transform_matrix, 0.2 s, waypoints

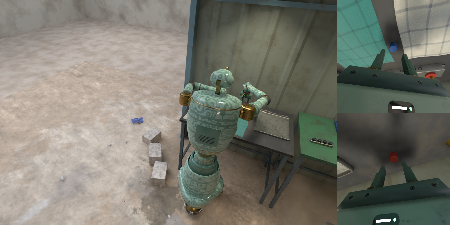R 685 -252 62, 29 -10 -95, 30 95 -1, 46. L 448 -27 64, 17 -10 -98, 56 83 1, 46. Base. Camera -1245 -91 1206, 75 27 -60, 35 -94 2
right matrix: -0.909 0.299 0.289 0.685 0.282 0.954 -0.100 -0.252 -0.306 -0.009 -0.952 0.062; gripper: 0.046
left matrix: -0.810 0.563 0.166 0.448 0.554 0.827 -0.101 -0.027 -0.194 0.010 -0.981 0.064; gripper: 0.046
base: 0.000 0.000 0.000

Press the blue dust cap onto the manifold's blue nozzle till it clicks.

left matrix: -0.808 0.566 0.165 0.448 0.556 0.825 -0.107 -0.028 -0.196 0.005 -0.981 0.062
